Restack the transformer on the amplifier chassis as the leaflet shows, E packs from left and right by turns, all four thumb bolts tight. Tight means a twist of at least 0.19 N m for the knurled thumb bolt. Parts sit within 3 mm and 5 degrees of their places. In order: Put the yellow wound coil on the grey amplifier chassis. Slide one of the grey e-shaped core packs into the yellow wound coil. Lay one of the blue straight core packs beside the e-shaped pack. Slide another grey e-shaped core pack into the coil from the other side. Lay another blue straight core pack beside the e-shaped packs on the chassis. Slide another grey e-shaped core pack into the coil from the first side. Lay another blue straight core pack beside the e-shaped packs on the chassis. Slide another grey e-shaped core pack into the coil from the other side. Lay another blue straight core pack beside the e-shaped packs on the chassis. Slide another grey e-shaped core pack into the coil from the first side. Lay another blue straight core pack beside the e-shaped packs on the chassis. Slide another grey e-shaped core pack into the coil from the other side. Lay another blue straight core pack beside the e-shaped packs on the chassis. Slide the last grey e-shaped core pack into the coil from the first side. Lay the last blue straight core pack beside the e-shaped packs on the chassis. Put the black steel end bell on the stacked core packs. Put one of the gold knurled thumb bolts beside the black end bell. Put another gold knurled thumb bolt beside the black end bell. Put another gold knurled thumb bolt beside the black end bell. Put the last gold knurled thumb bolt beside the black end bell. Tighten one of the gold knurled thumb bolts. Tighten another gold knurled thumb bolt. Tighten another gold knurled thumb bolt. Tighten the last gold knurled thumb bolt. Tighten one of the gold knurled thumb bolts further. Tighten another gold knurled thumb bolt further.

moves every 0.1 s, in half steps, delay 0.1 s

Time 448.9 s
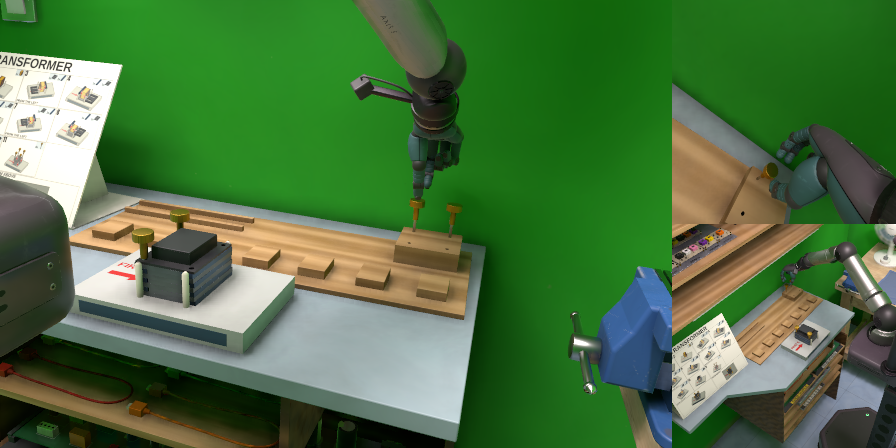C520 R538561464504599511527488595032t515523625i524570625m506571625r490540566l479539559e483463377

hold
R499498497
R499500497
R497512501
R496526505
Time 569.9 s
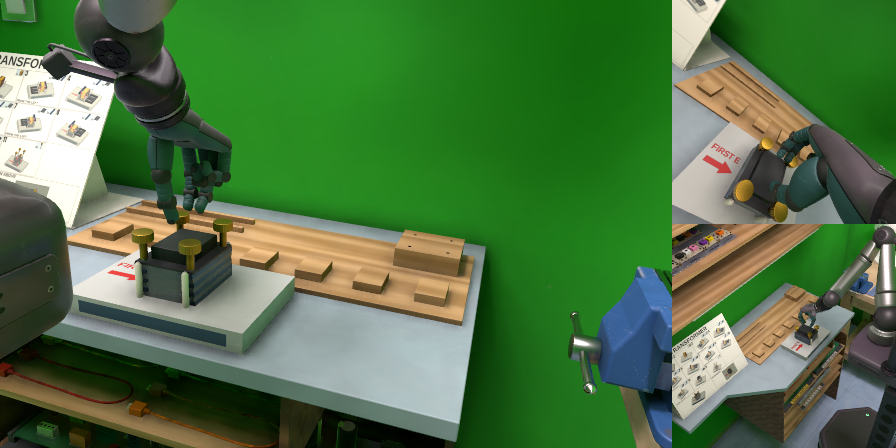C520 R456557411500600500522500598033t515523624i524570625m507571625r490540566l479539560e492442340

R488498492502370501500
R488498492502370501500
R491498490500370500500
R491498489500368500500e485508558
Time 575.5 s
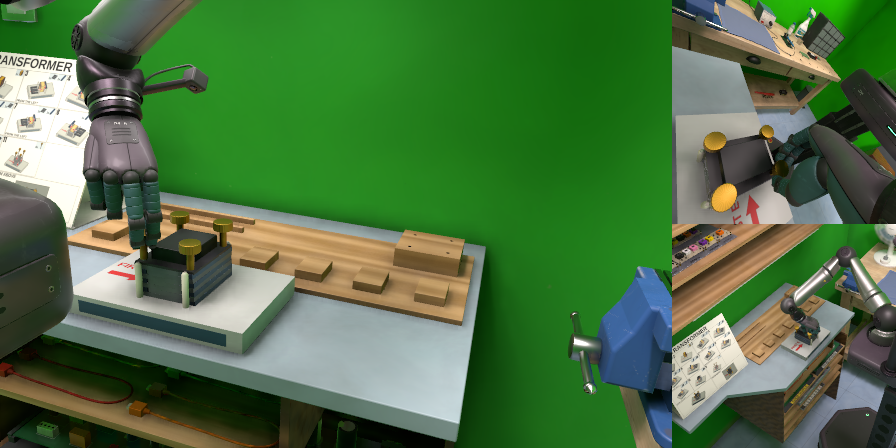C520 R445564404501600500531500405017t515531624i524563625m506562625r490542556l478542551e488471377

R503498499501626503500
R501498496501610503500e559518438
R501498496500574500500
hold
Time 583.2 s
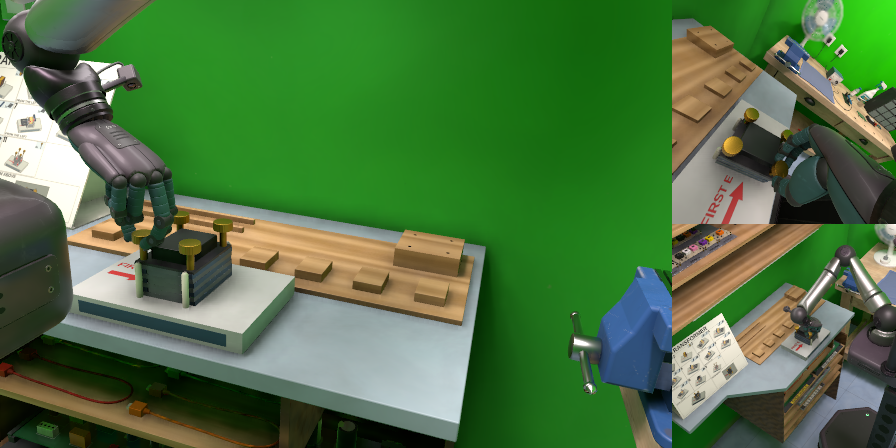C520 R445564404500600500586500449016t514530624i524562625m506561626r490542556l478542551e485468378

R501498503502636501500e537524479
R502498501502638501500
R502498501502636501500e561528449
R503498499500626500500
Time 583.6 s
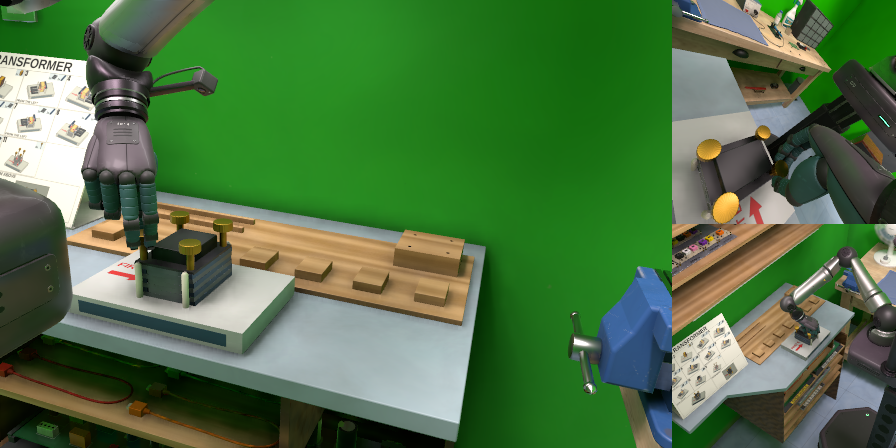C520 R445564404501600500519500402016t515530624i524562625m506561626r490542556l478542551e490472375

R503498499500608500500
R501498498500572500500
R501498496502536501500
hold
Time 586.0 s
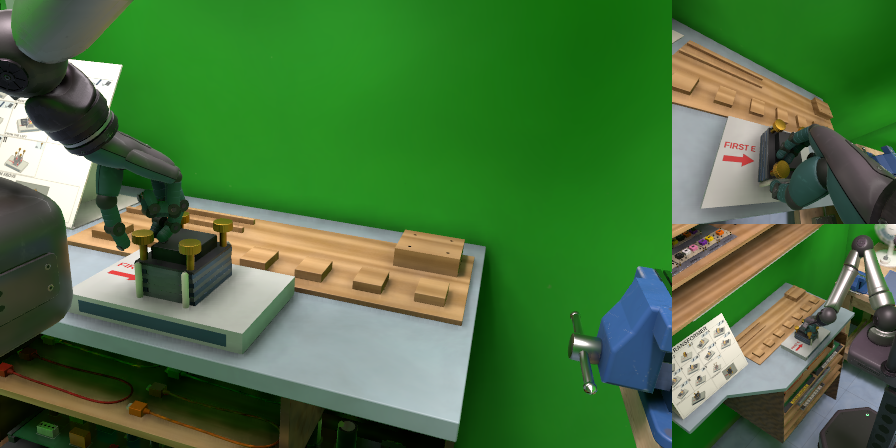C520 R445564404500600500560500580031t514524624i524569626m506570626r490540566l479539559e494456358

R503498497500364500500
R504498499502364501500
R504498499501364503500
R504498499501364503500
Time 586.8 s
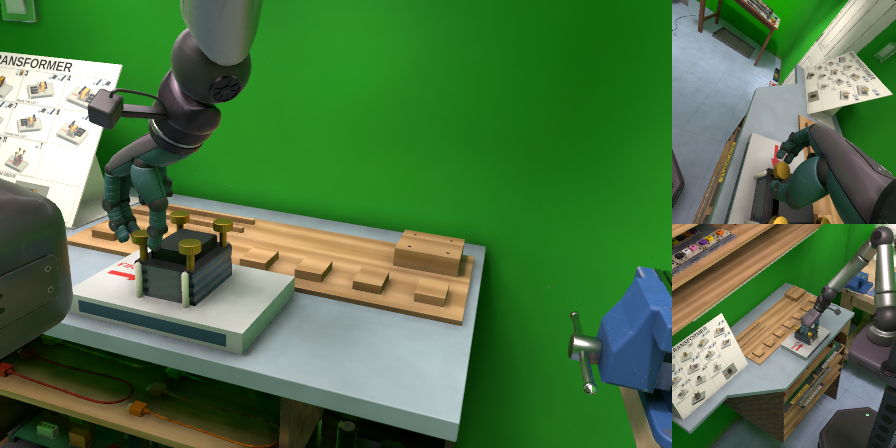C520 R445564403501600501413500549031t514524624i524569626m506570626r490540566l479539559e491442343

R503498503498364499500
R501498503498364499500
R499498504498366499500
R499498504498366499500
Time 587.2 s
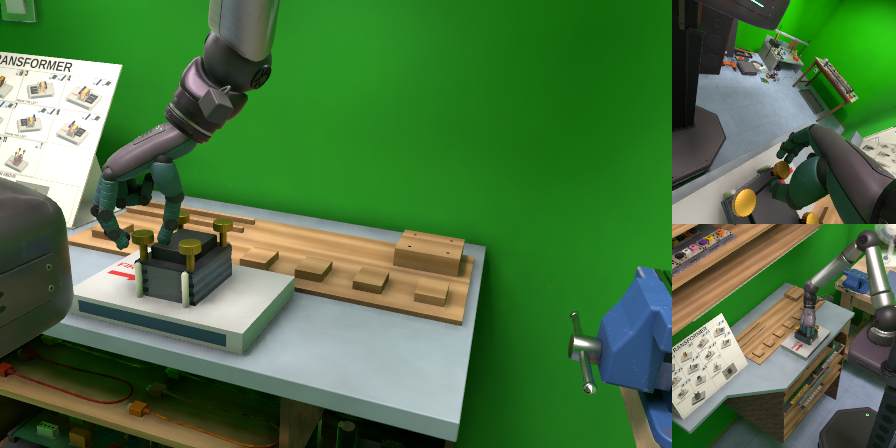C520 R446564403500600501405501467031t514524624i524569626m506570626r490540566l479539559e488448358

R499498504499364497500
R499498504499366497500
R497498501499378497500
R496498501498398499500
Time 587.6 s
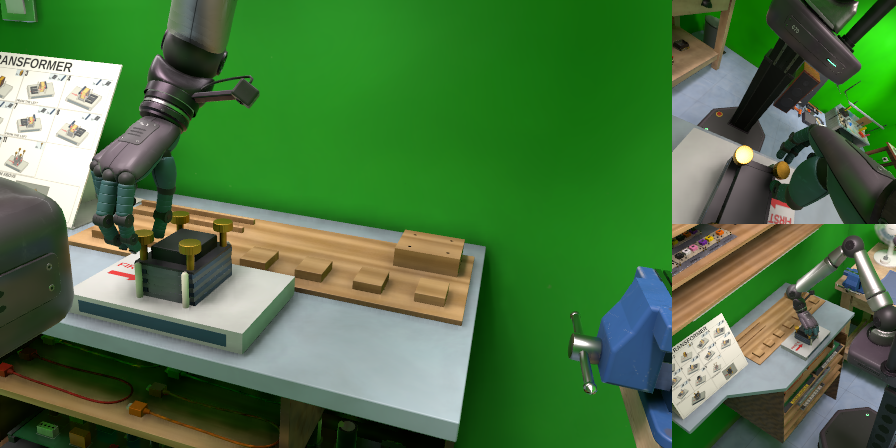C520 R446564404500600501461501408031t514524624i524569626m506570626r490540566l479539559e481453371

R498498499498434499500
hold
hold
hold
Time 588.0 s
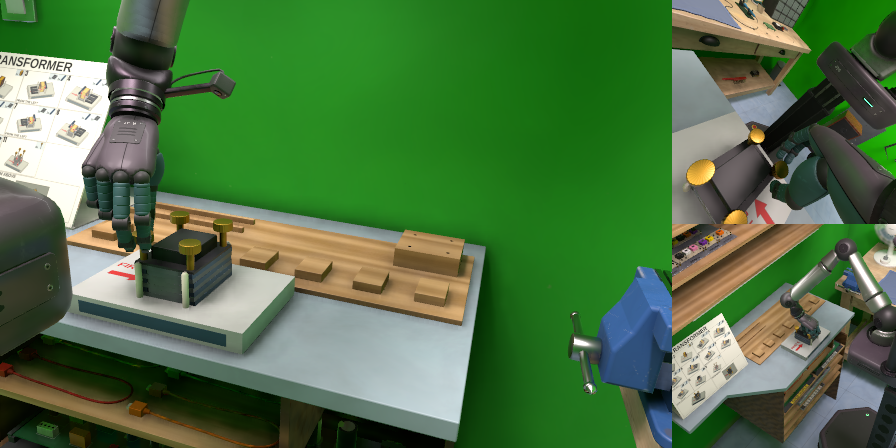C520 R445564404500600500508500400031t514524624i524569626m506570626r490540566l479539559e475454377

R501500498501528498500t501506500i500494500m500493500
R498500499503560499500t501512500i500488500m500487500
R500500500502596501500t500512500
R503498499502618501500t500503499i500499499m500499499
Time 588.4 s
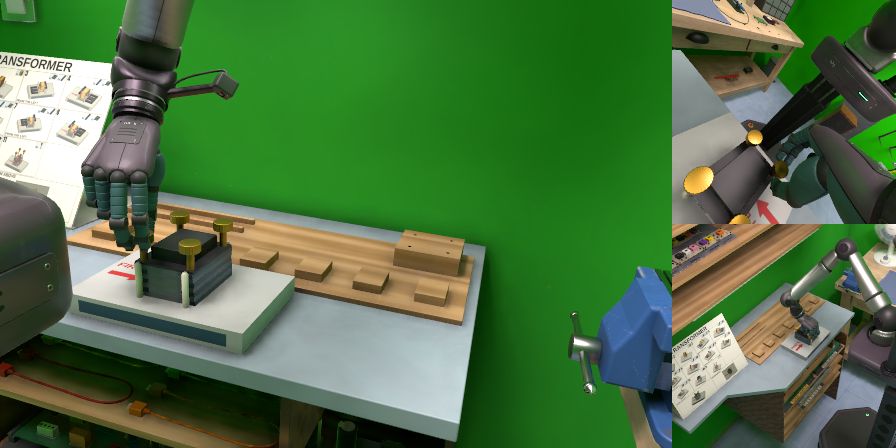C520 R445564404501600500494500400021t515528624i524564626m506564626r490540566l479539559e477454376

R504498499501632503500t502511496i499496497m500497496r500500498l500500498
R503500499501636503500t504520492i498492496m500493494r500500497l501500497
R503498497501638503500t504522492i498489496m500490495
R501496496499638502500t504522492i498487496m499489495r500500497l501501497e529460415
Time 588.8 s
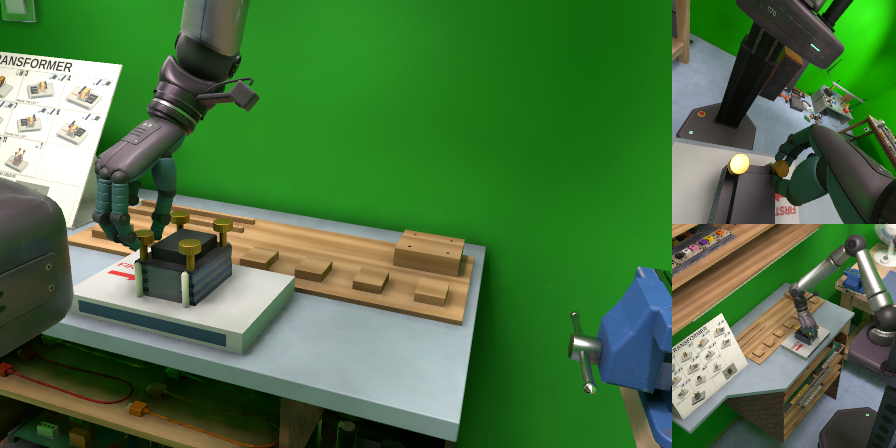C520 R445564404501600500427501432017t514531624i524563625m506563625r490540564l479539558e485452366

R501496496500638500500m499489496r500500497
R499496496502638501500t505522492l500500498
R499496496502638501500r500500497l500500498
R499496496502638501500
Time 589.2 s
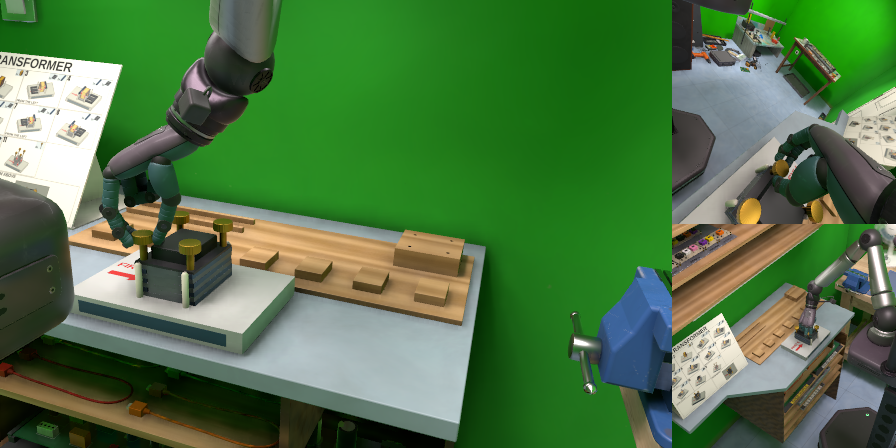C520 R446564404501600500401501510016t514531624i525562625m506562625r490540561l479540555e489445351

R499498496502636501500i497488496r500501497l500501498
R497498495502636501500
R497498495502634501500
R497498495500634500500m500491496r500501498l500501499e550558502
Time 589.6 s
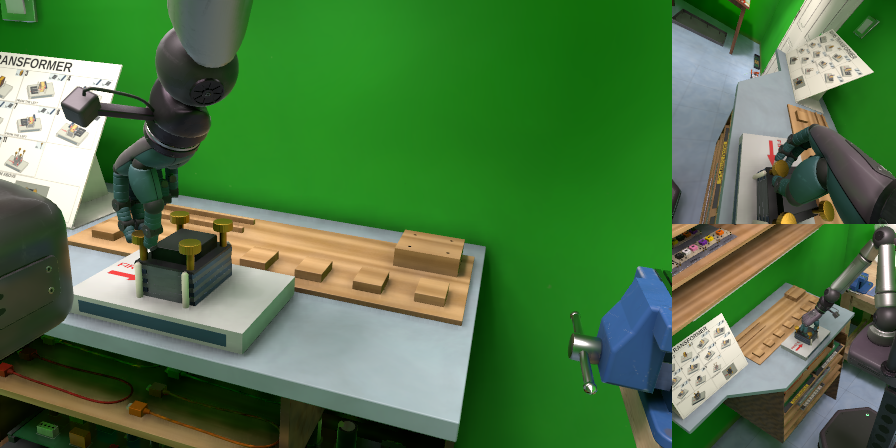C520 R446565404500600500442500581016t514531624i524562625m506561625r490541558l479540552e493443339

R497498497500634500500
R497498497501634498500e509562598
R496496499501636498500r499501499l500501499
R496496499501636498500e459554640
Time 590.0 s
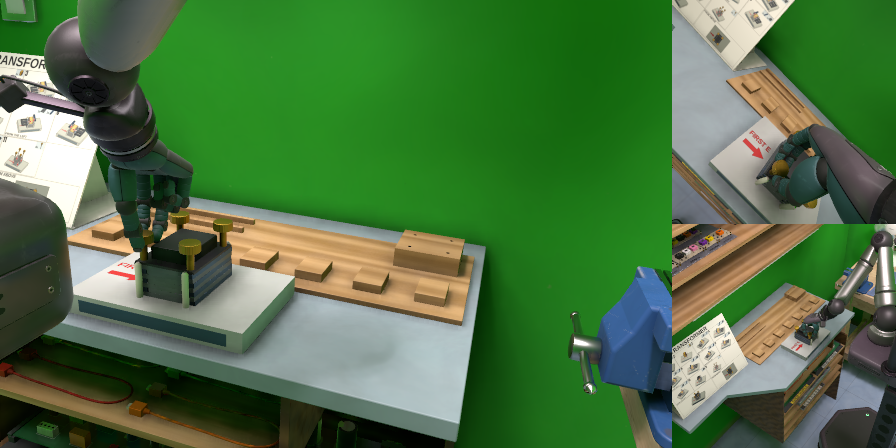C520 R446565404499600500521500598016t515531624i524563625m506561625r490542556l478541551e499453344

R496498499501636498500
R496498499501636498500e448556618
R496496501499638497500
R497496501499638497500e463554574
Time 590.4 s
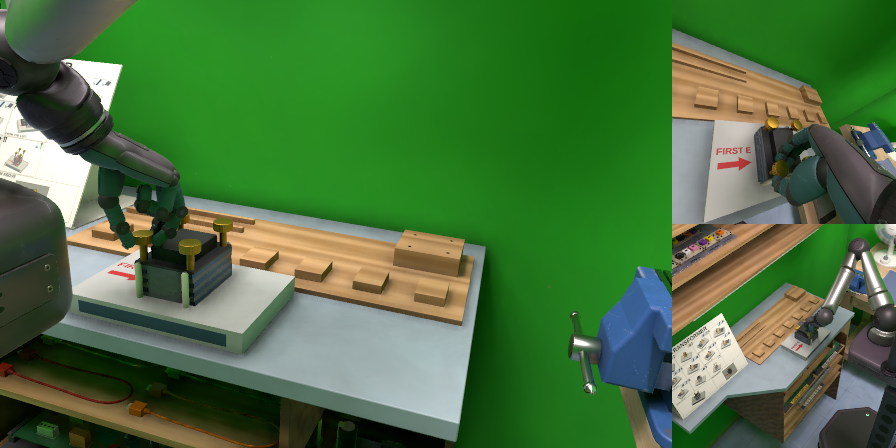C520 R445565404499600501587501550016t514531624i524562625m506561625r490543556l478542551e492462367

R497498501499638497500e471542554
R498498499500636500500e471516535
R499496502500636500500
R499496502500638500500
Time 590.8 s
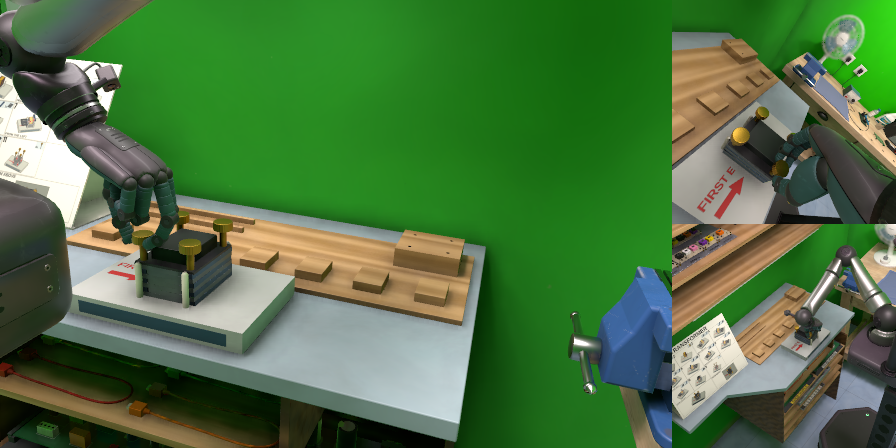C520 R445565404500600500595500468016t514531624i524563625m506561625r490543556l478542551e486469377

R500498500500638500500
R502498501500638500500e537526477
R502496501502638501500
R503498499502636501500t506523492r500501500e562528447
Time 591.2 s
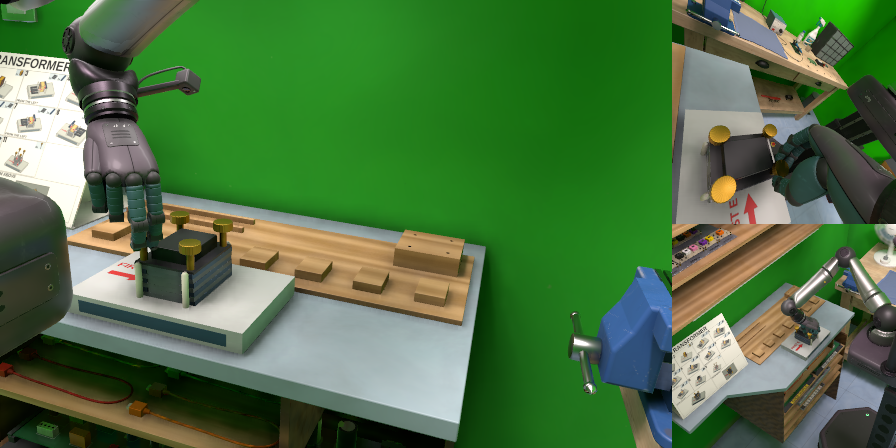C520 R445565404501600500539500408016t514531624i524563625m506561625r490543556l478542551e488472377

R503496499501624503500
R501496496499608502500
R501498496499572502500
hold
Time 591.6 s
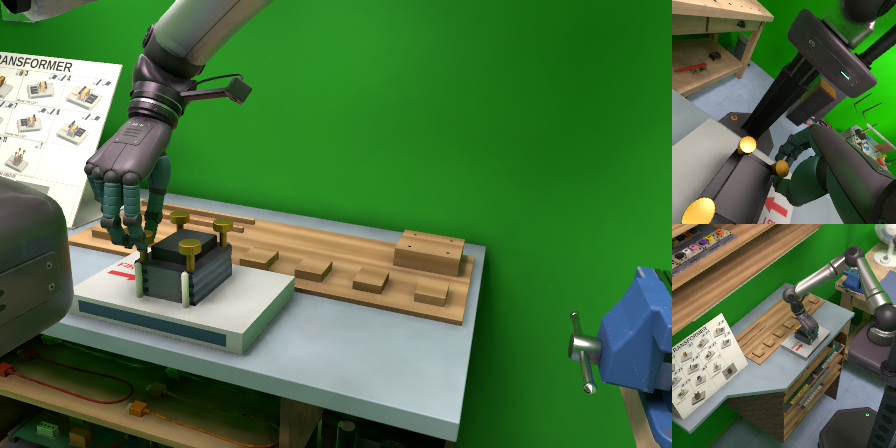C520 R445565404501600500464500407016t513531624i524562625m506562625r490543556l478542551e498475367

R499498497502512501500
Rt509523492
hold
Rt508519494i498490497m500492497
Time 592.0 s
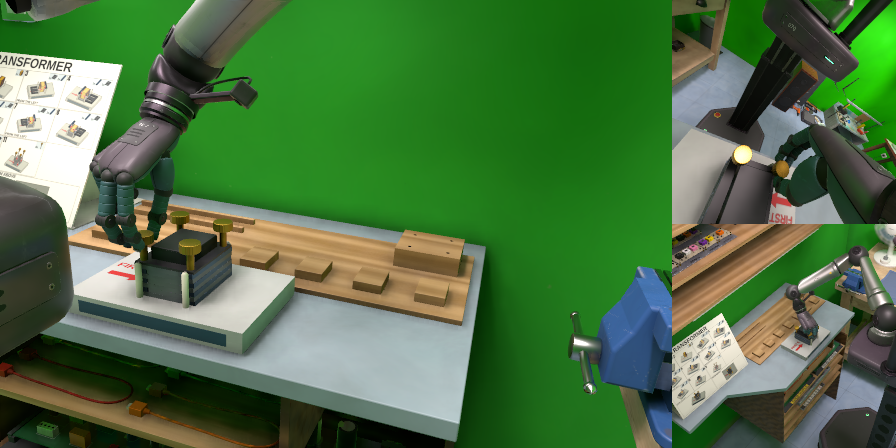C520 R445565404501600500450500414016t512531624i524562625m506562625r490543556l478542551e500475364

Rt503507498i499496499m500497499
Rt500499500i500501500m500501500
Rt500497500i500503500m500503500
Rt500496500i500505500m500505500
R501498498t502493500i500508500m500508500r500499502l500499501
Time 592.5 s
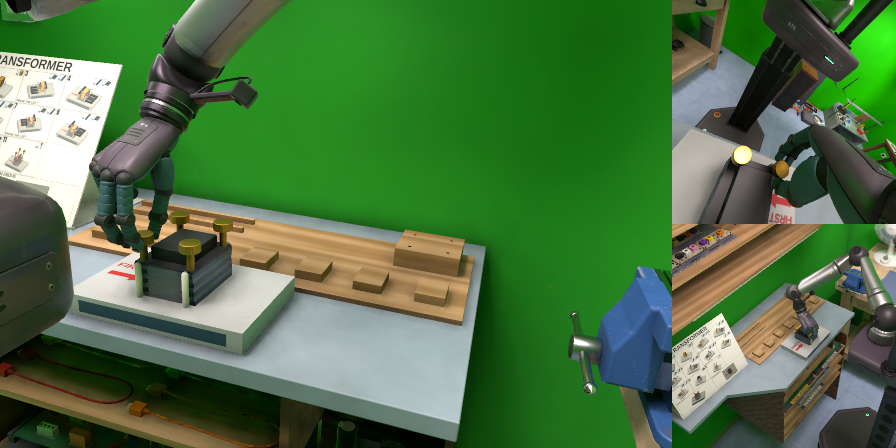C520 R445565404500600500450500414020t512528624i524564625m506563625r490543556l478542551e500475364

Rr500498506l501498505
Rt502497500i500504500r500498504l500498504
R499496497r500499507l501498506
R499476497500498500500r500499505e502496494
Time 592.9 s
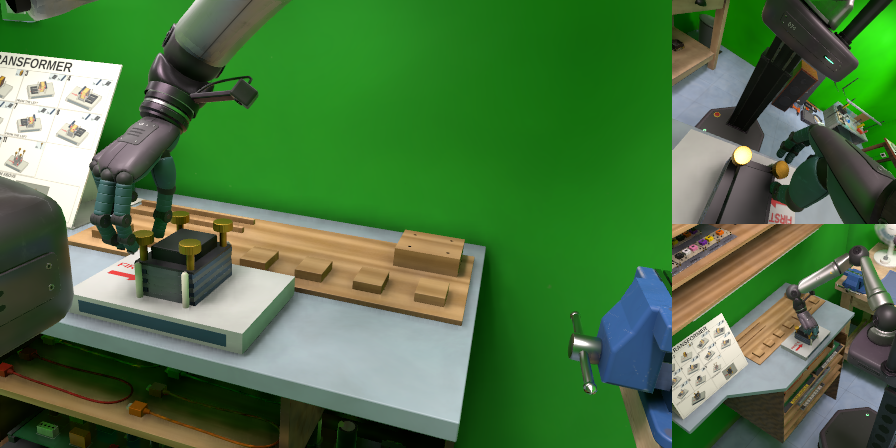C520 R445564404500600500449501414034t514522624i524571625m506571625r490541560l478540554e500475364

R499456497500492500500l501499504
R501456498500460500500r500500502
R501474498500422500500r500500501
R498492499498388499500
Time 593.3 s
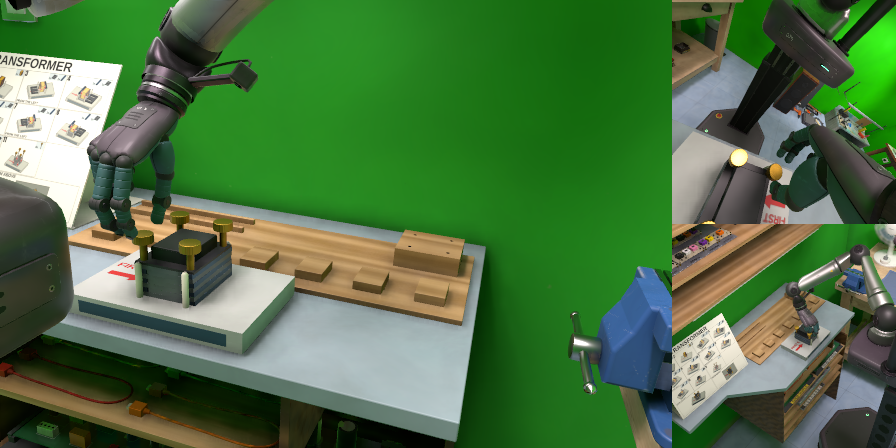C520 R446559404500600501456501410034t514522624i524571625m506571625r490540565l479539559e500472364

R498498499499372497500
R498498499499366497500e440474552
R499498497501364498500e444458534
R501498496501364498500
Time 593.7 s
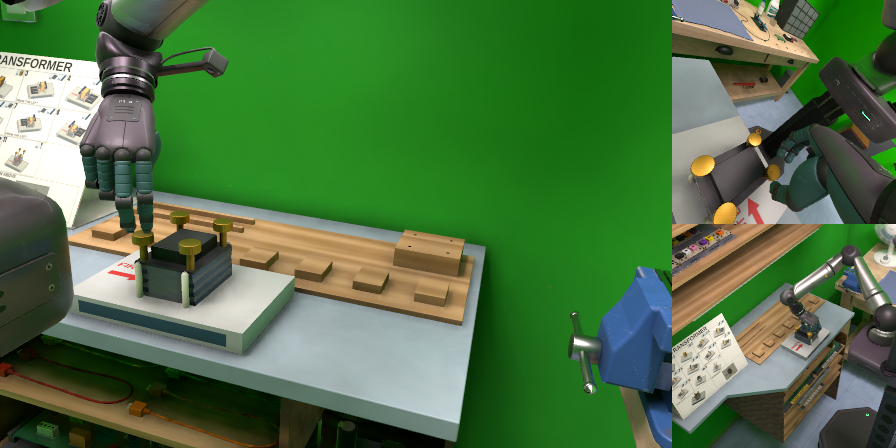C520 R445558404500600500528500404034t514522624i524571625m506571625r490540566l479539559e491470373

R501498496500362500500
R501498498498364499500
R501498498499364497500e501468479
R501500498501364498500
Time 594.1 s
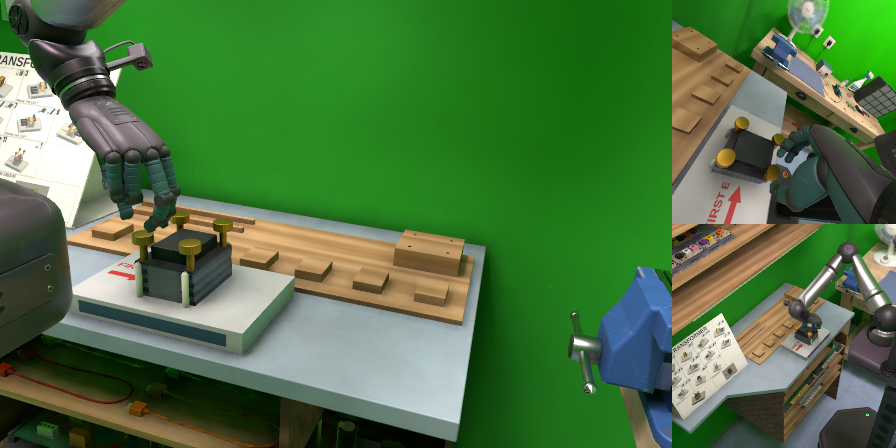C520 R445558404500600500591500458034t514522624i524571625m506571625r490540566l479539559e485463375

R501500498500364500500
R501498498500364500500e540462419
R501498496500364500500
R501498496500364500500e559468374
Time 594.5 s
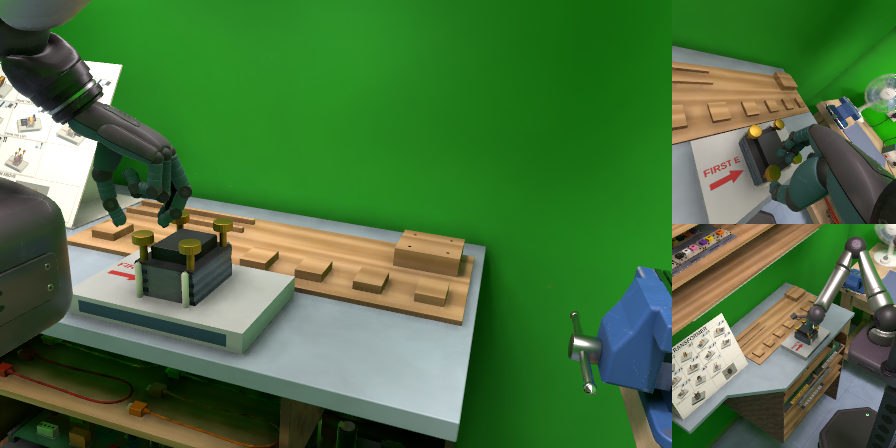C520 R445558404500600500592500540034t514522624i524571625m506571625r490540566l479539559e489456366

R499498496500364500500
R499498497502366501500
R501498496502368501500e519462367
R503498497502374501500
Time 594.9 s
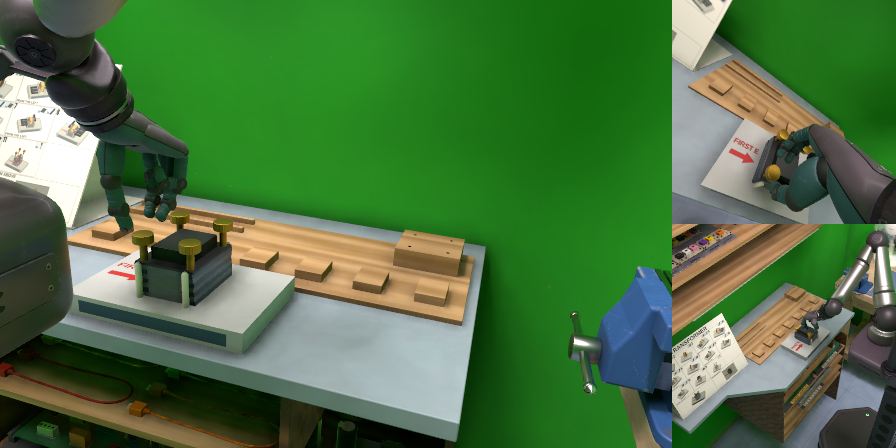C520 R445558404501600499531501595034t514522624i524571625m506571625r490540566l479539559e498450343

R503498499501380503500
R501498503501382503500
R501496504501382503500
R503494503501378503500
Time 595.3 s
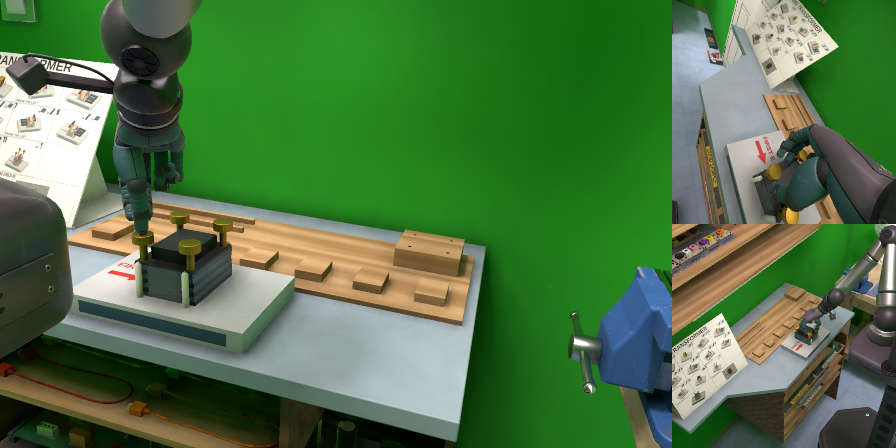C520 R445558403501600500456501590034t514522624i524571625m506571625r490540566l479539559e490438334

R504494499499372502500
R505498497497368501500
R505500497496366499500
R504500499498366499500e488540585
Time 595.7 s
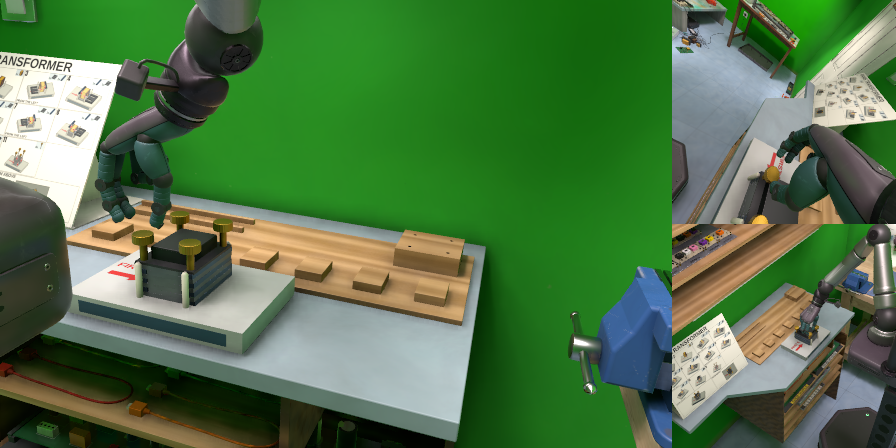C520 R445558404500600501405500532034t514522624i524571625m506571625r490540566l479539559e481435347

R504498501498364499500
R502498501498364499500
R501498503499364497500
R499498502499368497500
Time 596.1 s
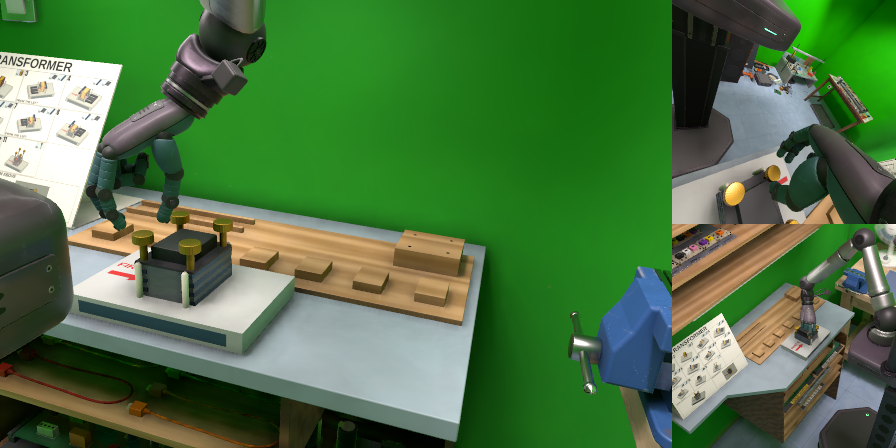C520 R445558403500600501413500451034t514522624i524571625m506571625r490540566l479539559e478442361

R499498504499378497500
R497502501498394499500
R499508502498422499500
R497516501500450500500
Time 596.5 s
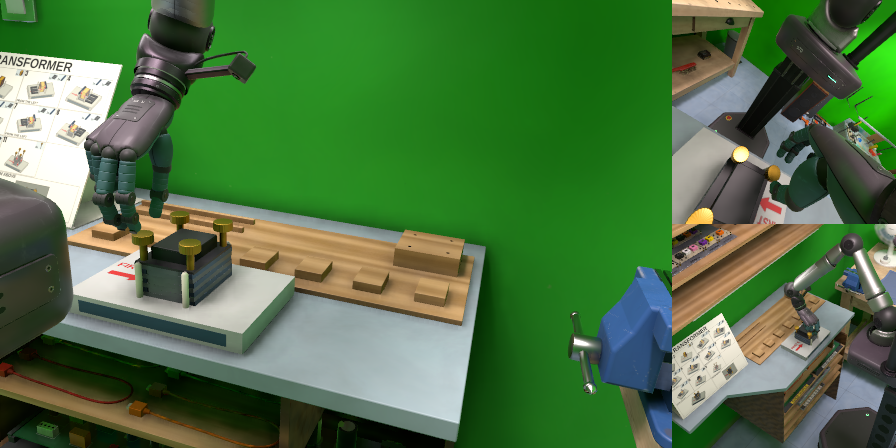C520 R446558404500600500472500404034t514522624i524571625m506571625r490540566l479539559e472446371

R500524500500476500500
R501528498
R501526498
R499518497
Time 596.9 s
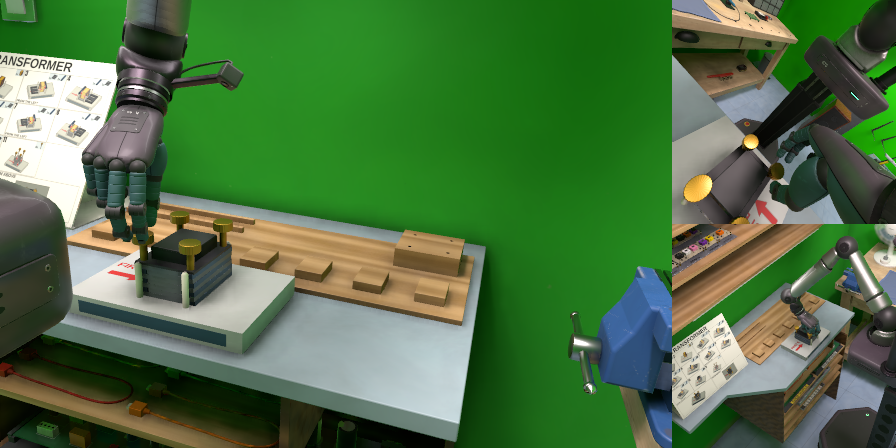C520 R446562404500600500494500400034t514522624i524571625m506571625r490540566l479539559e470449376

R501508498
R501502498
hold
R501500498
hold
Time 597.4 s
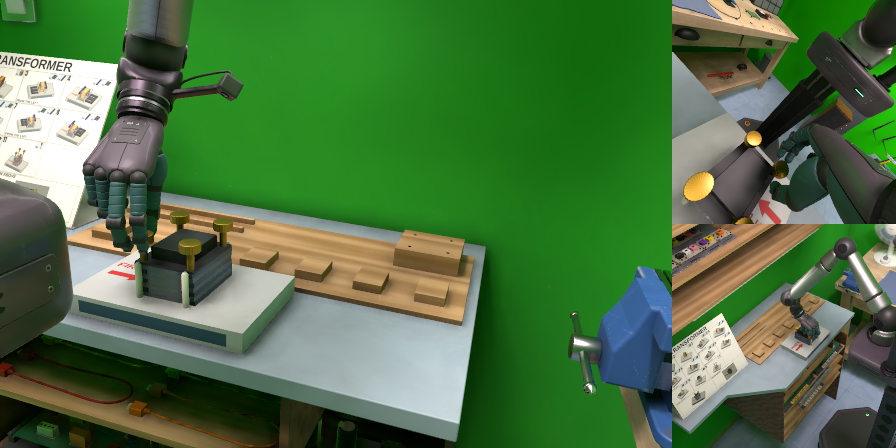C520 R445564404500600500494500400034t514522624i524571625m506571625r490540566l479539559e470450377

Rt501507500i500492500m500492500
Rt501511500i500488500m500488500
Rt500511500i500488500m500488500
Rt500509501i499494500m500495500
Rt501507498i499496498m500496498
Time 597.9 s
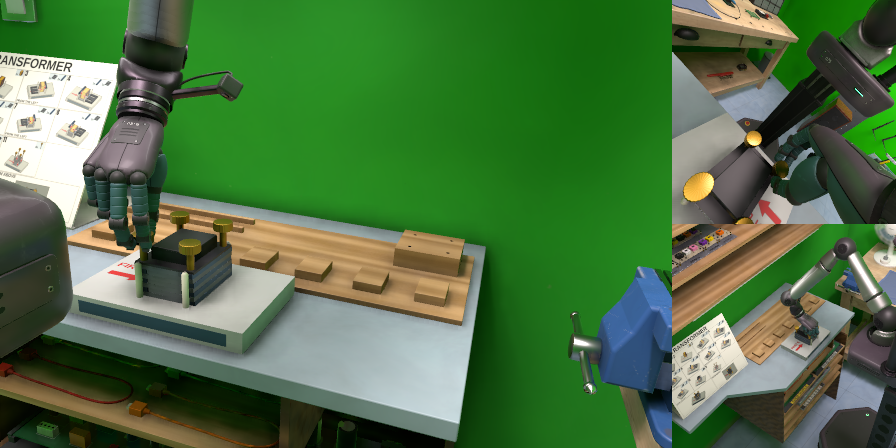C520 R445564404500600500494500400019t515529625i525562626m506563626r490540566l479539559e471450377

Rt502520493i498490496m500491495r500500497l500501498
R501500498500502500500t503530486i497485493m500485491l501500497
R501500498500510500500t503530486i497484494m499485492r500500497l501501497
R501498496502520501500r500500497l501501497
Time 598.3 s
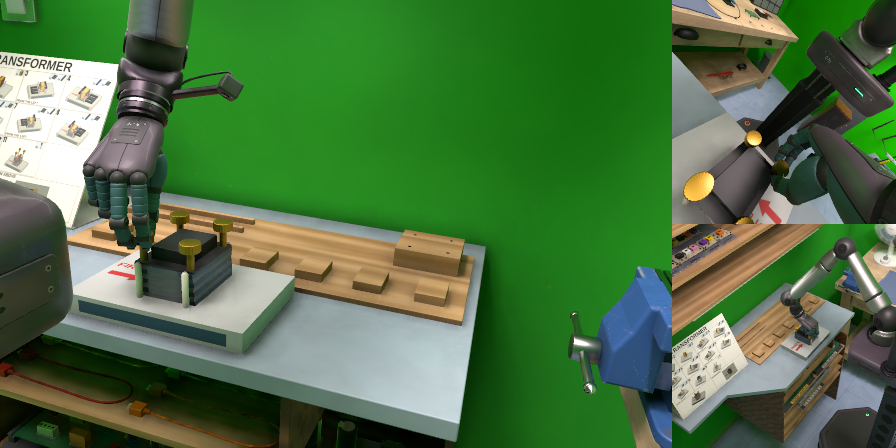C520 R445564404500600500493500400016t515531624i524562625m507562625r490540563l479539557e471450377

R501498496502534501500m499485493r500500497
R501498496502542501500l500500498
R499498497500548500500t505530487r500501497l500500498
R499498497500546500500
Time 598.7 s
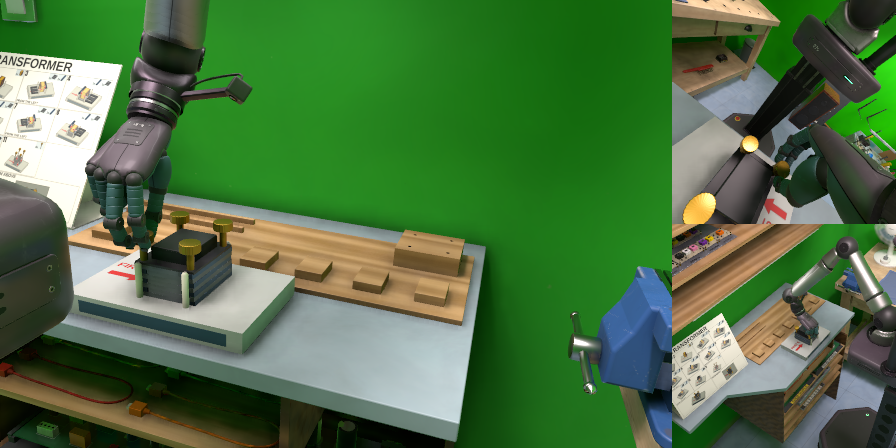C520 R446565404500600500473500404016t512531623i524560625m506563625r490540560l479540554e473450375

R498498499500536500500t509530488i497487495r500501497l500501498
R498498499502526501500
R498498499502518501500
R498498499502516501500t510530487m499484492r500501499l500501499
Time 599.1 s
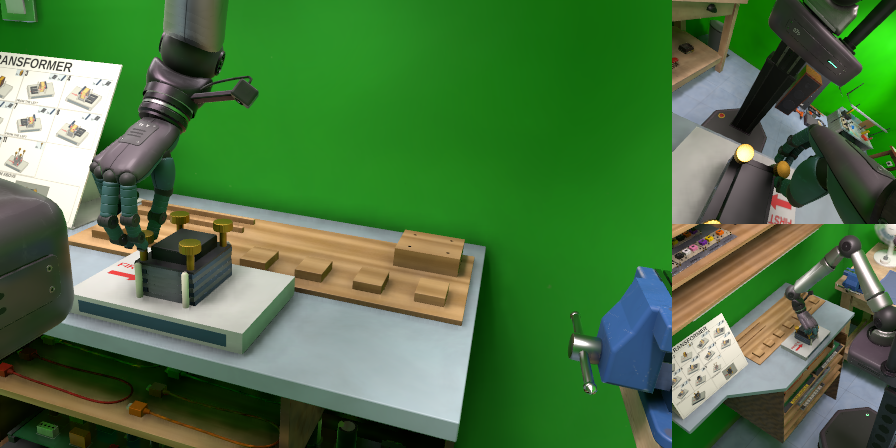C520 R446565404501600500453500412016t511531623i524560625m506563625r490541557l479541552e476450373

R498498499500516500500
R498498499500518500500
R498498499502516501500
R498496499502516501500
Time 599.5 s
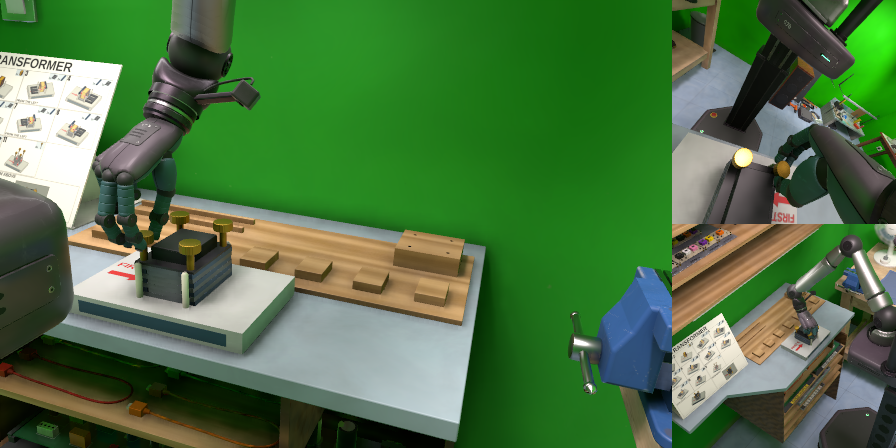C520 R446565404501600500444500417016t512531623i524560625m505563625r490542557l478542551e477450372

R498496499502516501500t511530487m500484493r499501499
R498498499500518500500
R498498499500518500500
R498498499500516500500
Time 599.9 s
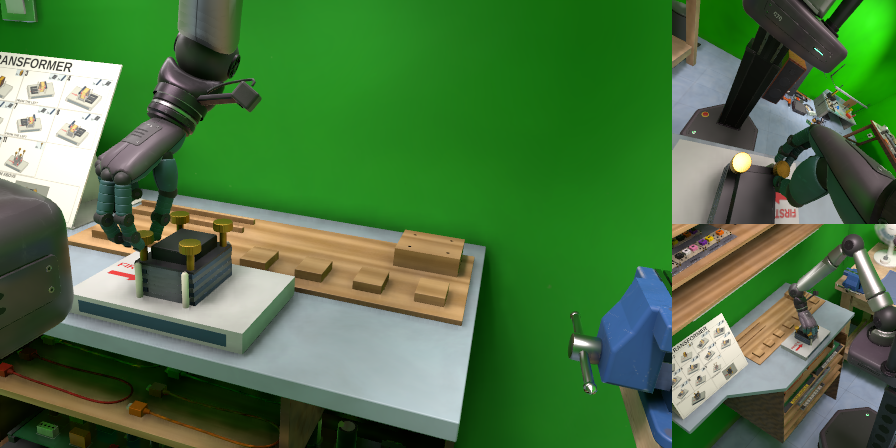C520 R446565404500600500436500423016t513531623i524560625m506563625r490543556l478542551e478449370

R498498499502516501500
R498498499502516501500
R498498499502518501500
R498498499500518500500
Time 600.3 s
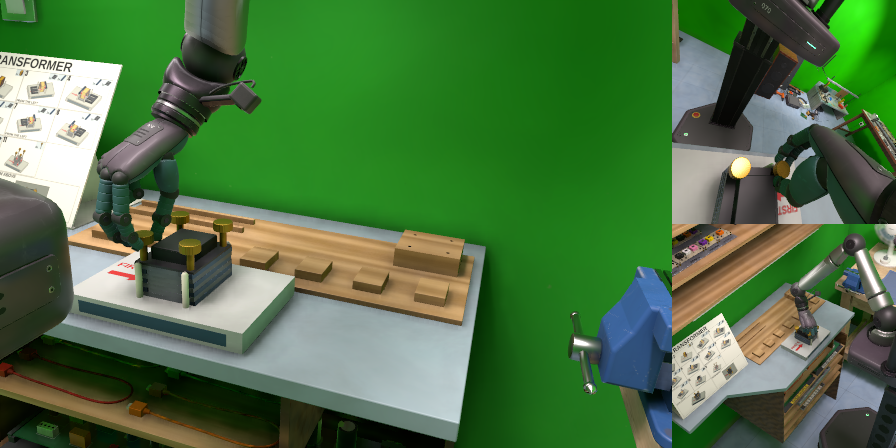C520 R446565404500600500429500429016t513531623i524560625m506563625r489543556l478542551e479449369

R498498499500518500500
R498498499500520500500t511530486i497485494
R499498497502530501500
R499498497502538501500
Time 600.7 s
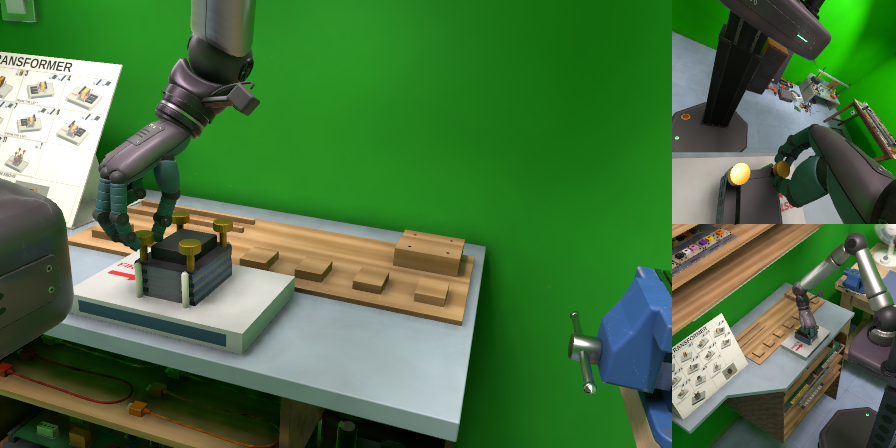C520 R446565404500600500422500438016t513531623i524560625m506563625r489543556l478542551e480448367

R501496498502534501500
R501496498500526500500t512531486e500488487
R500498500501520498500
R499500497500498500500
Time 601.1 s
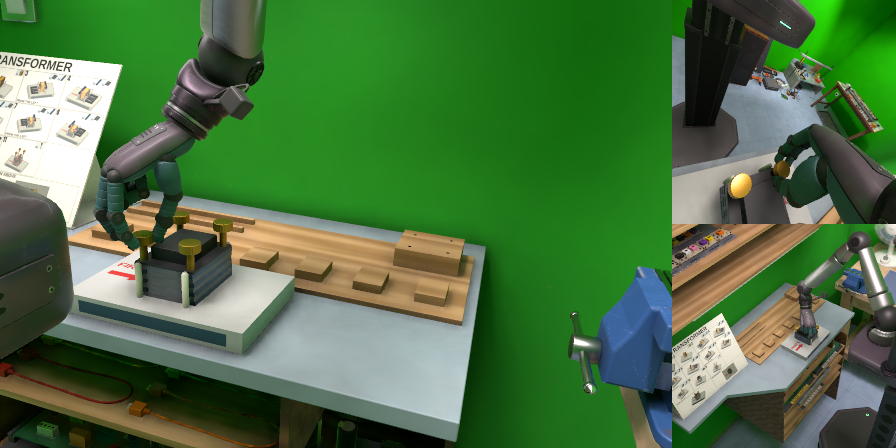C520 R446565404500600500411500454016t513531623i524560625m506563625r489543556l478542551e482447364

hold
hold
hold
hold
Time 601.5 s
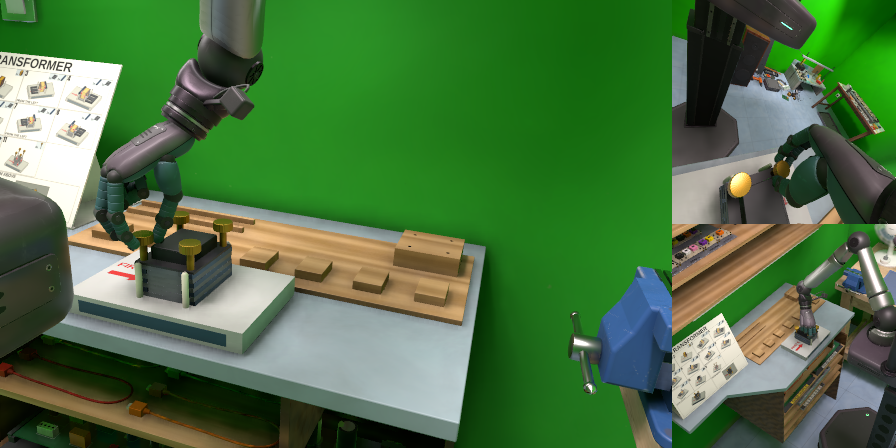C520 R446565404500600500413500451016t514531623i524560625m506562625r489543556l478542551e481447365

R501498498t509523492i497489496m500488495
Rt503508498i499496499m500496499
Rt500499500i500501500m500501500
Rt500497500i500503500m500503500
Rt501496500i500505500m500505500
Rt501493500i500509500m500508500r500498503l501498502
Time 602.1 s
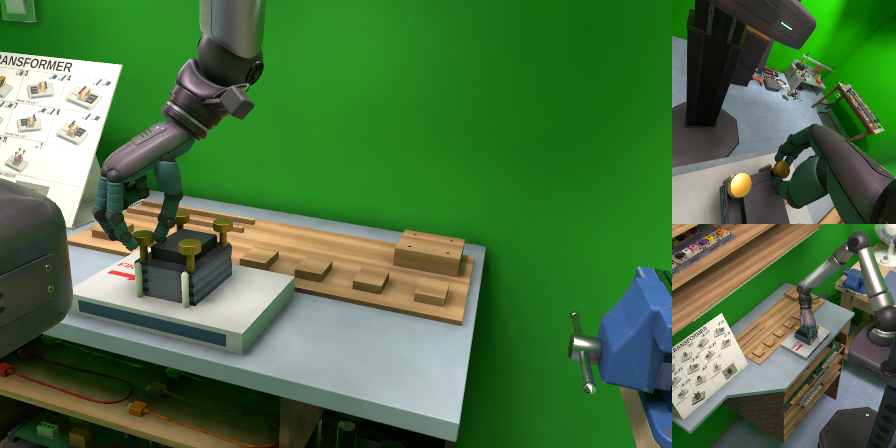C520 R446565404500600500413500451021t513528624i524563625m506565625r489543556l478542551e481447364

Ri500509500m500506500r501497504l501497503
Rt501497501i499505500m500503500r500499505l501498506
Rr500500503
Rr500500502
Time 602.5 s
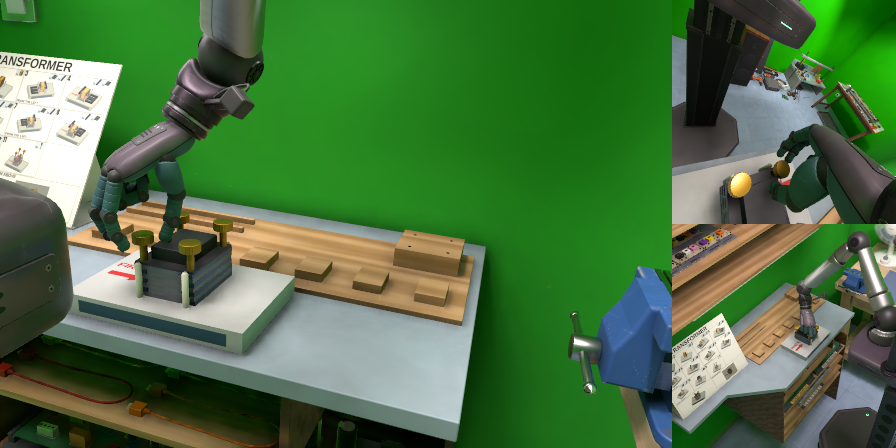C520 R446565404500600500412500452034t515522624i524572625m506572625r490541561l479539556e481446364

Ri500499500r500500502l500500503
Rr500500502l500500502
Rr500500502l500500502
Rr500500502
R499496497r500500502
R499476497
R503456499500494500500r500499501
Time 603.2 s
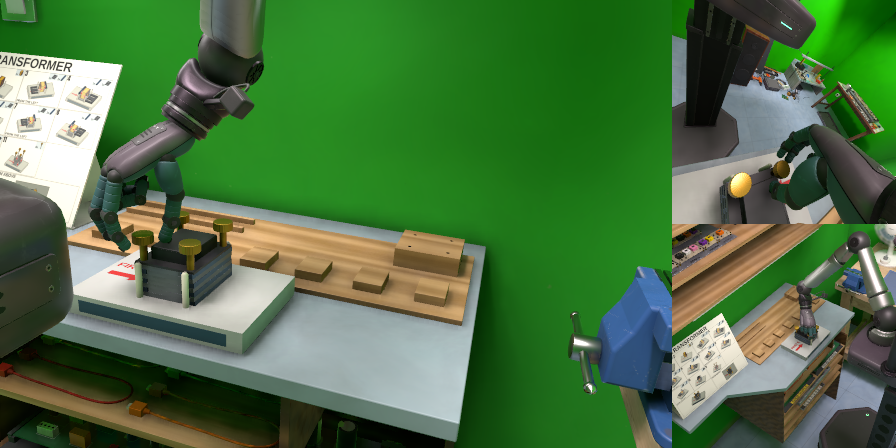C520 R446564404500600500412500452033t515523625i524571625m506571625r490541565l478539560e481446364

R521446511500470500500
R545452528500440500500
R567468546500408500500
R581486555501388498500
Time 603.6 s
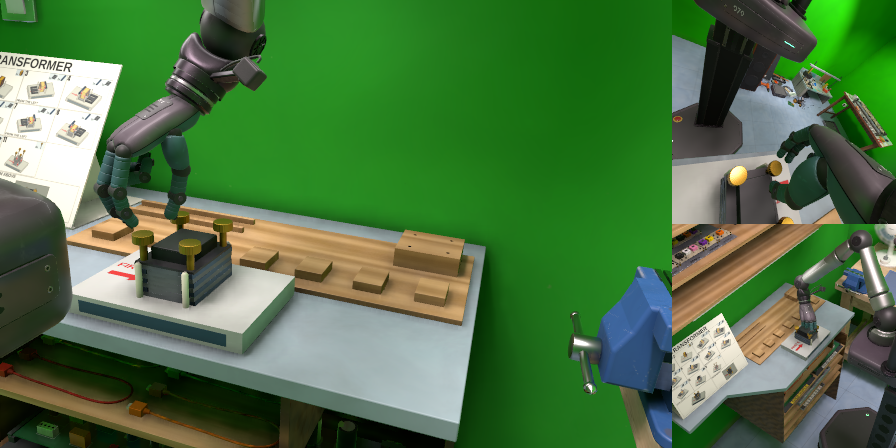C520 R449556406500600500421500438033t515523625i524571625m506571625r490540566l478539560e479444363

R583500555501386498500
R575508548501398498500
R552520532499428497500
R530532517499458497500
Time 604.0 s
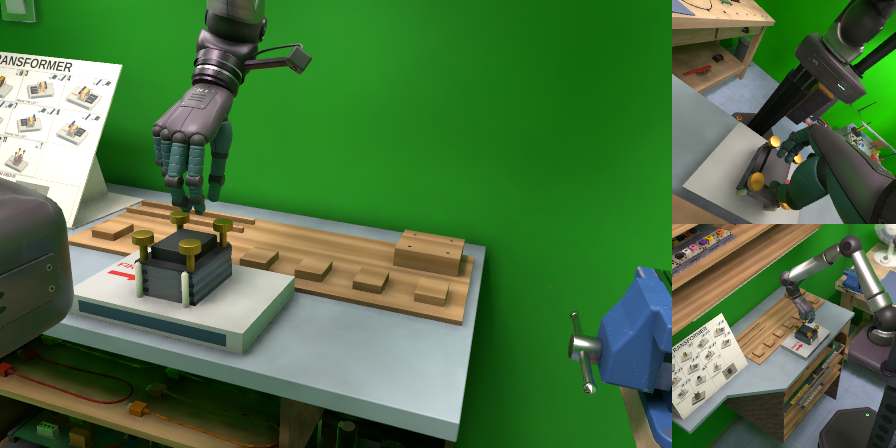C520 R463555415499600501476500403033t515523625i524571625m506571625r490540566l479539560e477452373

R513538504501482498500
R504536499
R501528498
R501522498
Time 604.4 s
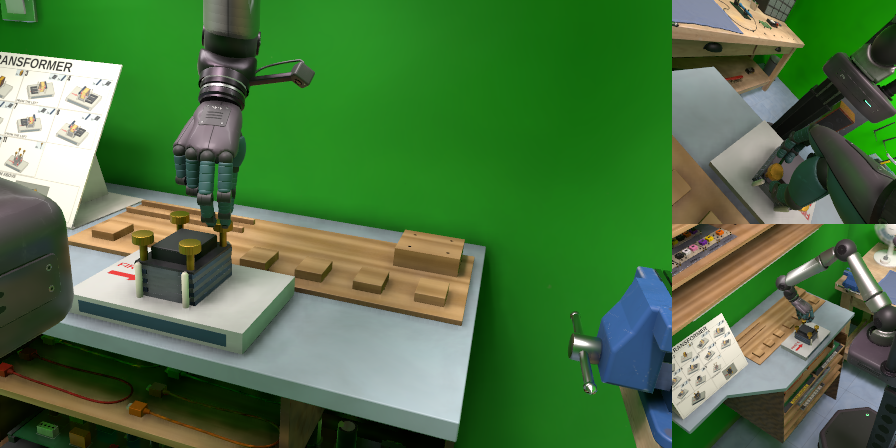C520 R467561418500600500494500400033t515523625i524571625m506571625r490540566l479539560e477456377

hold
hold
hold
hold
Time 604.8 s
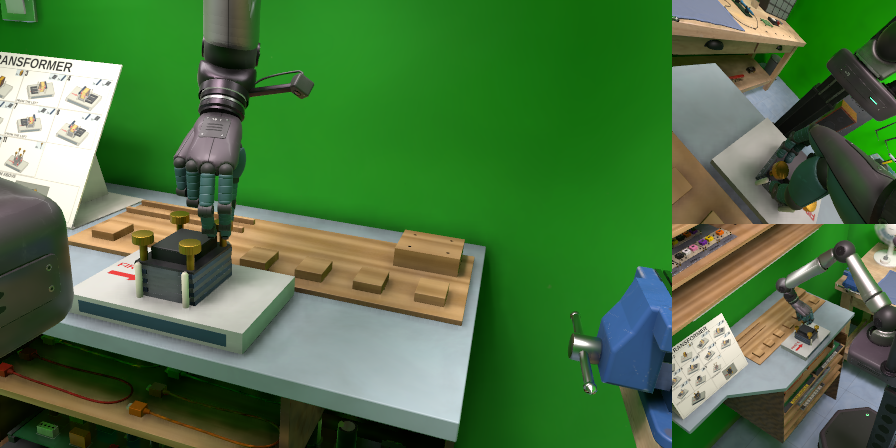C520 R467564418500600501494501400033t515523625i524571625m506571625r490540566l479539560e477458378

Rt500513500i500489500m500488500
hold
Rt500512500i500488500m500488500
Rt501508497i499499499m500499498
Rt502521492i498494497m500493495r500500497l501500497
